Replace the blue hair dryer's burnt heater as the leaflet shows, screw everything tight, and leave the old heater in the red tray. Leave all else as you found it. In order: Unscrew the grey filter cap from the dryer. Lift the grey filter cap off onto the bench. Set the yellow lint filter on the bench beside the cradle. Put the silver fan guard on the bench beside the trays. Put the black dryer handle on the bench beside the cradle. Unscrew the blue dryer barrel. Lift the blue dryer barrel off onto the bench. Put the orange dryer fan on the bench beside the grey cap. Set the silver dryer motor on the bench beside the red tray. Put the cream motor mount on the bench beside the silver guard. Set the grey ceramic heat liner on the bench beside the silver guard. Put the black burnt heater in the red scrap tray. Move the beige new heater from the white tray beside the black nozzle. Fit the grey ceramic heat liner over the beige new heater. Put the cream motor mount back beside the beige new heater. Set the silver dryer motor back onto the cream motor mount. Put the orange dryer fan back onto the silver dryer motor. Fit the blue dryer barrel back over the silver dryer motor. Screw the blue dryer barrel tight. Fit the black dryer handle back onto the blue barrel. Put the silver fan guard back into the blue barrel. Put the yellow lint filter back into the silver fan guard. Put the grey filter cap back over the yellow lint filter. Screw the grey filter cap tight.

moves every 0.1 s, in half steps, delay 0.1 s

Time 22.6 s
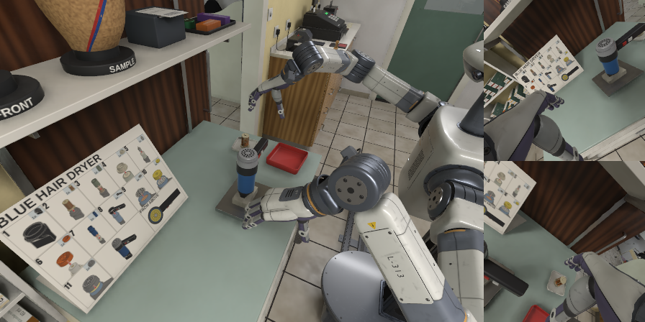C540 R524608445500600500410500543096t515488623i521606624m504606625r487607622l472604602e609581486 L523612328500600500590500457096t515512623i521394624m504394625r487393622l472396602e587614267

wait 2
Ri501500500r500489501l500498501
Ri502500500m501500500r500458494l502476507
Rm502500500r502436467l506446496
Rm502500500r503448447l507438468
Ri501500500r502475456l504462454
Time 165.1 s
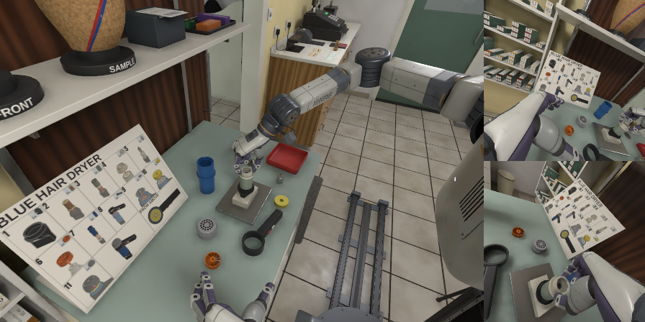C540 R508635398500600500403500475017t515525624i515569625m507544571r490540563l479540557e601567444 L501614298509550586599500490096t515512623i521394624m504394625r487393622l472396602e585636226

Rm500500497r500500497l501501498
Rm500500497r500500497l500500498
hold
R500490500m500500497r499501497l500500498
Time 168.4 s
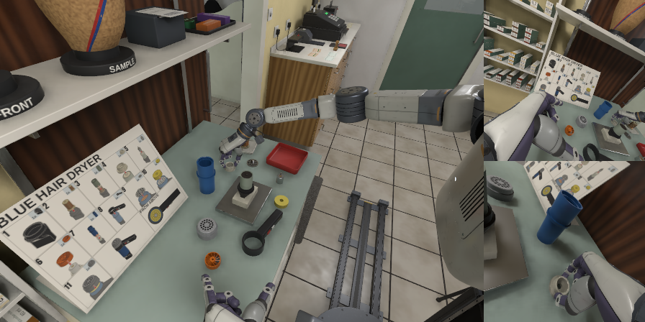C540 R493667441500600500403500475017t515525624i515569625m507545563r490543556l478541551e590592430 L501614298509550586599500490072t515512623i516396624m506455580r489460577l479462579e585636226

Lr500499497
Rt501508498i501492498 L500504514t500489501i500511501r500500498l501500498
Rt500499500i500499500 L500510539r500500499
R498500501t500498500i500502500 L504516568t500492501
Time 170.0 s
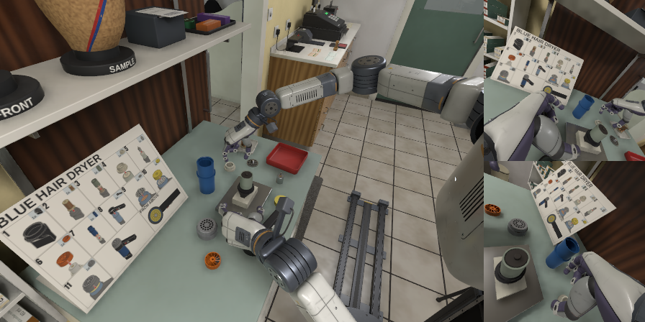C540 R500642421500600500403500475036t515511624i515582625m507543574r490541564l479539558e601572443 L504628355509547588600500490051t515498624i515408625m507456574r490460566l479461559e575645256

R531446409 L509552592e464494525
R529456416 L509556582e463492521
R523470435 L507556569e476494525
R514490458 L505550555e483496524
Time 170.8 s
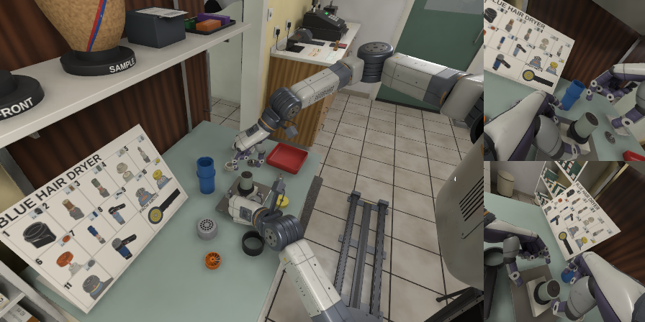C540 R508631398500600500403500475037t515511624i515582625m506543574r490541566l479539560e601564444 L506646382509546588599500490051t515498624i515408625m507456574r490460566l479461559e565643266

hold
hold
hold
hold
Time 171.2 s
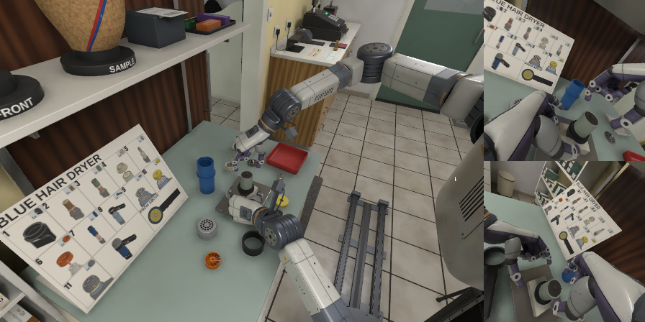C540 R508632398500600500403500475037t515511624i515582625m506543574r490541566l479539560e601564444 L506646382509546588599500490051t515498624i515408625m507456574r490460566l479461559e566643266

hold
R499514498 L502508516
R499530498 L503518535
R500546500502500499500 L506524550
R500550503 L505526553503500500500
R501542502 L507524549
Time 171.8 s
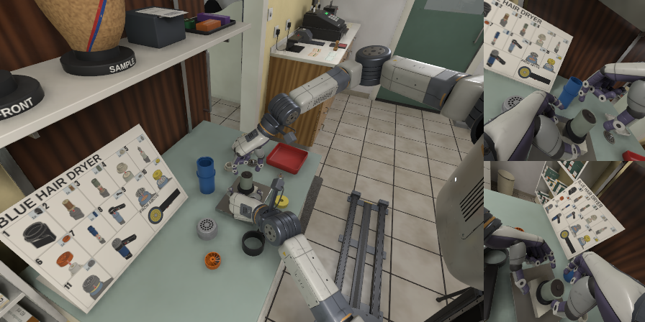C540 R508636398500600500403500475037t515511624i515582625m506543574r490541566l479539560e601567444 L507649387509546588599500490051t515498624i515408625m507456574r490460566l479461559e567644271

R500528500 L504520541
L505516531
L503512525
L503508515
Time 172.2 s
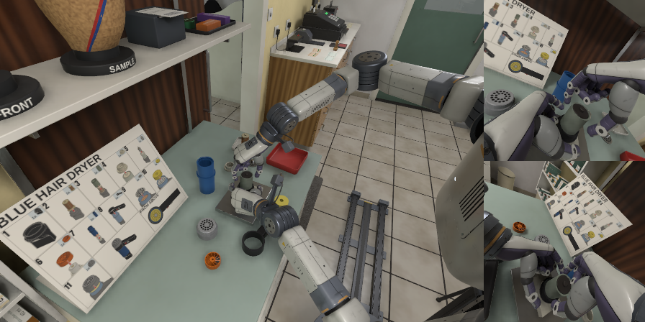C540 R508642398501600500403501475037t515511624i515582625m506543574r490541566l479539560e600570443 L508652396509545589599500490051t515498624i515408625m507456574r490460566l479461559e569644279

hold
hold
Rt500506500i500494500 Lt500494500i500507500
R500502500t500512500i500488500 Lt500488500i500513500
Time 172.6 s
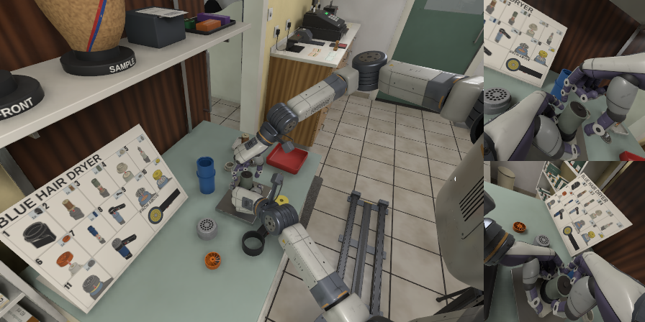C540 R508642398501600500403501475037t515511624i515582625m506543574r490541566l479539560e600570443 L508653397509545589599500490051t515498624i515408625m507456574r490460566l479461559e569643281

Rt500512500i500488500 Li500512500
Rt500510500i500488500 Lt500489500i500512500
Rt500498500i501499500 Lt500490500i500512500
Rt501512498i502486497m500500498r500500499l500500499 Lt500491500i500505500
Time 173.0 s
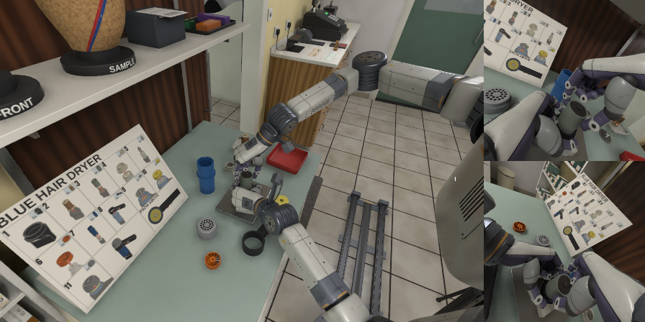C540 R508643398501600500403501475023t515520624i514573626m506543574r490541566l479539560e600570443 L508653397509545589599500490033t515487625i515421625m507456574r490460566l479461559e569643281

Rt502528492i504472490m500500497r500500497l501500497 Lt500502500i500502500
Rt504538487i506464485m500500497 Lt501488498i502515497m500500499r500500498l500500499
Rm500500497r500500497 Lt502473493i504530491m500500497r500500497l501500498
Rt504539485i507463484m500500497r500500497l501500498 Lt503462488i505539486l501500497
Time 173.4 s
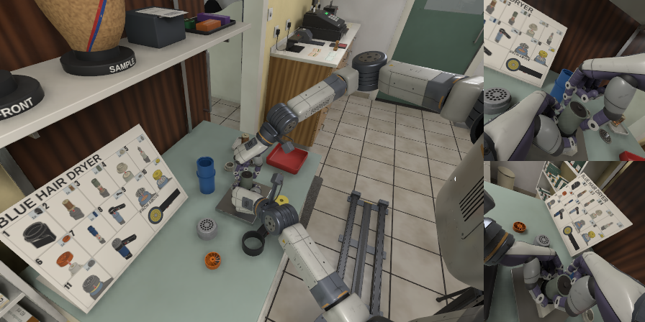C540 R508643398501600500403501475021t515521624i514570625m507543571r490540563l479539557e600570443 L508653397509545589599500490028t515483625i515424625m507456573r490460565l479461559e569643281

Rt503539485m500500497l500500498 Lm500500497r500500497
Rm500500497r500500497l500500498 Lt503462487i504540485m500500497r500500497l501499497
Rm500500497l500500498 Li500540484m500500497
Rm500500497r499500497l500501498 Lm500500497r500500497l500500498
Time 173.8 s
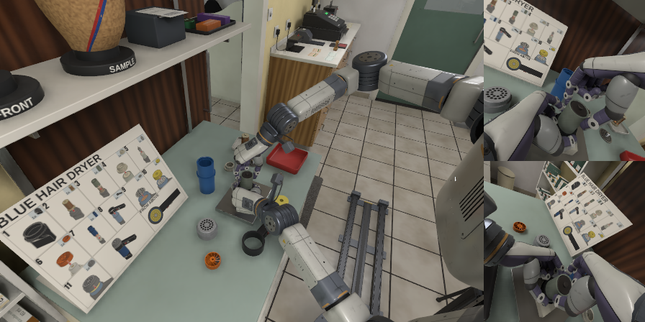C540 R508643398501600500403501475021t516521624i514570625m507543567r491540560l479539555e600570443 L508654398509545589600500490026t516481624i518425625m507456569r490460561l479461555e569644281

R500500500 Lt504462487m500500497l500500498
Rm500501498r500501498l500501498 Lt505462487m500500497r500499497l500500498
hold
L499502498m500500497r500499498l500499498
Rm500501498r499501499l500501499
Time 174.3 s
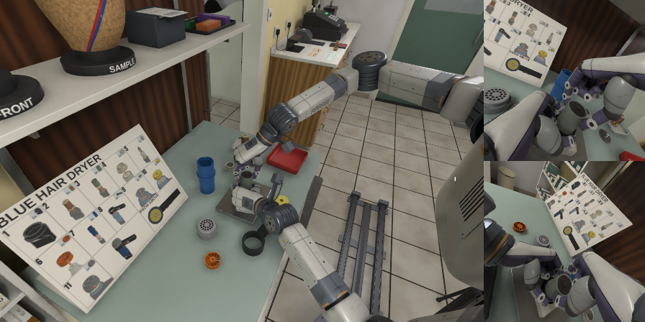C540 R508643398501600500403501475021t516522624i515571625m507544564r490541557l479540552e600570443 L508653398509545589599500490026t515481624i515425625m507456565r490459558l479460552e569643281

L500502497
L500502497m500499499r500499499l500499499
Rr500502499
hold
Lr499498499
R500498500
R500494500
R500490500
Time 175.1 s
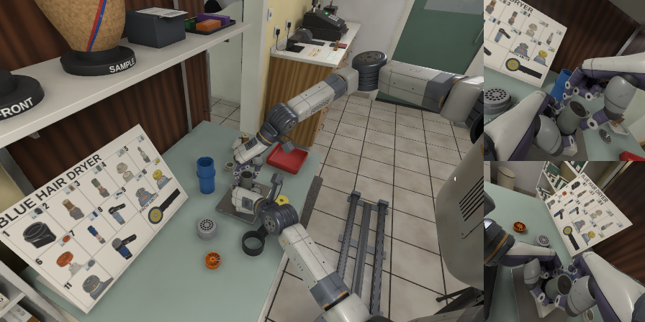C540 R508643398501600500403501475021t516522624i515571625m507545562r490543556l478541551e600570443 L508653398509545589599501490026t516481624i515425625m507455563r490457556l478459551e569643281

R500484500
R500478500
R500476500
R500478500
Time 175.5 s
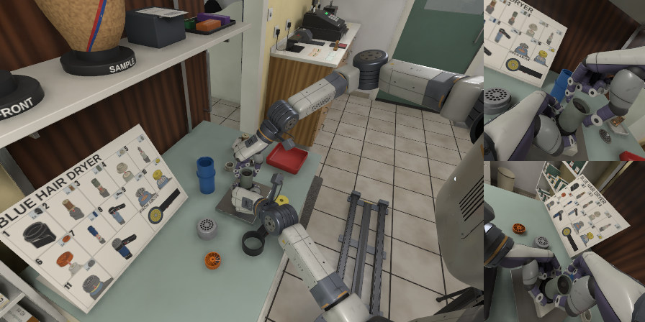C540 R508640398501600500403501475021t515521624i515570625m507545562r490543556l478541551e600569444 L508653397509545589599501490026t516481624i515425625m507455563r490457556l478459550e569643281

R500474500
R500468500e505478504 Lt502480495i502521495
R500458500e505476504 Lt500499500i500500501
R500454500e505474504 Lt500502500i500498500
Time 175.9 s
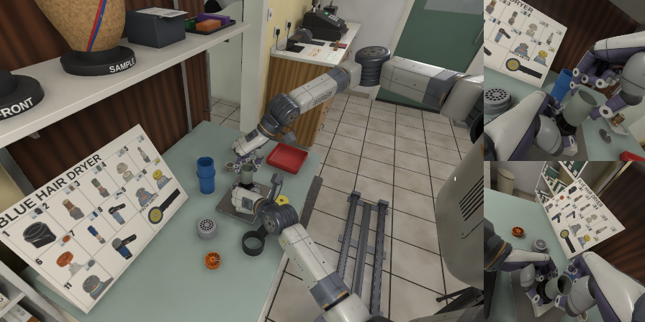C540 R508634398500600500403500475021t515521624i515570625m507545562r490543556l478541551e601566444 L508653397509545589599501490027t516482624i515425625m507455563r490457556l478459550e569643281

R502458499e503480505 Lt500504500i500496500
R500468500e504482502 Lt500511499i500491499m500501503r500501502l500501501
R500478500 Lt500520499i500480499m500501507r501504503l501502505
R497486500 Lt500514500i500480499m500502507r500501505l500501504
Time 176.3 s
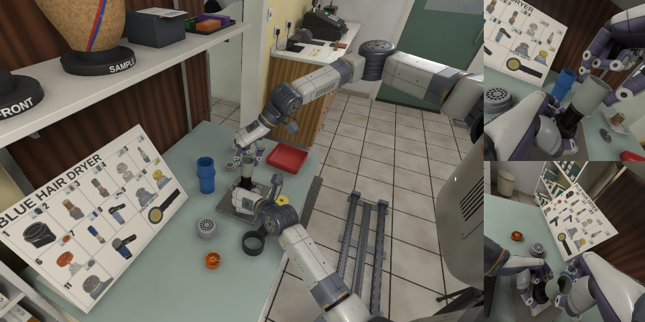C540 R508627398500600500403501475021t515521624i515570625m507545562r490543556l478541551e602562445 L508654397509545589599500490038t516489624i515417625m507456564r490458557l478459551e569643281

R500492500 Lt500506500i500493500m500501507r500501503l501502504
R500496500 Lt499499500i500503500m500500505r500499505l501501504
Ll501501504
Lr500499503l500499503
